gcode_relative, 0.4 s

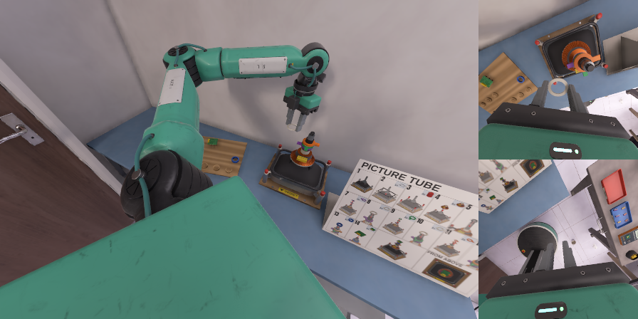R 454 -291 339, 1 0 -100, 17 -99 1, 18. L 522 389 301, 0 0 -100, 0 -100 0, 40. Base. Head 59 47. Camera 95 69 643, 35 59 -73, 86 -52 0

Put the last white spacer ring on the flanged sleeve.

T1 G91 G1 X0.0 Y-0.9 Z-0.3
T2 G91 G1 X40.7 Y-47.6 Z12.0 A0.0 B0.0 C6.4 S29.9
